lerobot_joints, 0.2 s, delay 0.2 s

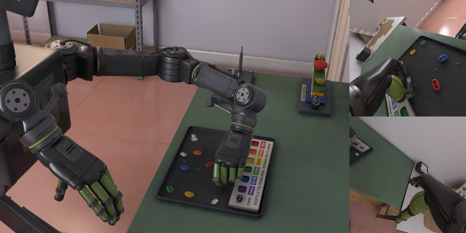R joints 113 72 -73 127 -92 95 -125, 383 -274 212, 1 0 -100, 100 0 1, 96, tips 15 -12 123, 21 106 124, 4 106 125, -13 107 122, -28 104 102. L joints 82 32 -80 66 117 -77 -69, 545 118 8, 1 -2 -100, 16 99 -2, 10, tips 17 -29 107, 17 -65 108, 6 -43 74, -10 -40 66, -22 -39 60. Torso joints 246. Base. Camera 745 -843 789, -28 81 -52, 94 33 0
{"right_j1.pos": 112.9, "right_j2.pos": 71.9, "right_j3.pos": -73.3, "right_j4.pos": 127.4, "right_j5.pos": -91.8, "right_j6.pos": 95.1, "right_j7.pos": -125.4, "right_grip.pos": 100, "right_thumb_x.pos": 14.9, "right_thumb_y.pos": -12.0, "right_thumb_z.pos": 123.1, "right_index_x.pos": 21.1, "right_index_y.pos": 105.6, "right_index_z.pos": 124.2, "right_middle_x.pos": 4.0, "right_middle_y.pos": 106.3, "right_middle_z.pos": 125.3, "right_ring_x.pos": -12.5, "right_ring_y.pos": 106.7, "right_ring_z.pos": 121.6, "right_little_x.pos": -28.1, "right_little_y.pos": 104.4, "right_little_z.pos": 102.2, "left_j1.pos": 82.3, "left_j2.pos": 31.5, "left_j3.pos": -80.0, "left_j4.pos": 65.7, "left_j5.pos": 116.6, "left_j6.pos": -76.8, "left_j7.pos": -69.3, "left_grip.pos": 11, "left_thumb_x.pos": 17.3, "left_thumb_y.pos": -28.9, "left_thumb_z.pos": 106.6, "left_index_x.pos": 17.4, "left_index_y.pos": -65.0, "left_index_z.pos": 108.3, "left_middle_x.pos": 5.8, "left_middle_y.pos": -43.2, "left_middle_z.pos": 74.1, "left_ring_x.pos": -9.6, "left_ring_y.pos": -40.1, "left_ring_z.pos": 65.8, "left_little_x.pos": -21.5, "left_little_y.pos": -39.3, "left_little_z.pos": 59.8, "t1.pos": 246.3, "forward.pos": 0.0, "left.pos": 0.0, "turn_left.pos": 0.0}

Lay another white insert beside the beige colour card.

{"right_j1.pos": 112.8, "right_j2.pos": 71.9, "right_j3.pos": -73.3, "right_j4.pos": 127.4, "right_j5.pos": -91.8, "right_j6.pos": 95.1, "right_j7.pos": -125.4, "right_grip.pos": 100, "right_thumb_x.pos": 14.9, "right_thumb_y.pos": -12.0, "right_thumb_z.pos": 123.1, "right_index_x.pos": 21.1, "right_index_y.pos": 105.6, "right_index_z.pos": 124.3, "right_middle_x.pos": 3.9, "right_middle_y.pos": 106.3, "right_middle_z.pos": 125.3, "right_ring_x.pos": -12.6, "right_ring_y.pos": 106.7, "right_ring_z.pos": 121.6, "right_little_x.pos": -28.2, "right_little_y.pos": 104.3, "right_little_z.pos": 102.2, "left_j1.pos": 81.6, "left_j2.pos": 31.4, "left_j3.pos": -79.9, "left_j4.pos": 65.5, "left_j5.pos": 116.4, "left_j6.pos": -76.4, "left_j7.pos": -69.6, "left_grip.pos": 11, "left_thumb_x.pos": 17.4, "left_thumb_y.pos": -28.6, "left_thumb_z.pos": 106.7, "left_index_x.pos": 17.3, "left_index_y.pos": -64.2, "left_index_z.pos": 108.2, "left_middle_x.pos": 5.7, "left_middle_y.pos": -43.2, "left_middle_z.pos": 74.3, "left_ring_x.pos": -9.7, "left_ring_y.pos": -40.5, "left_ring_z.pos": 65.7, "left_little_x.pos": -21.2, "left_little_y.pos": -39.4, "left_little_z.pos": 59.3, "t1.pos": 246.3, "forward.pos": 0.0, "left.pos": -0.1, "turn_left.pos": 0.0}
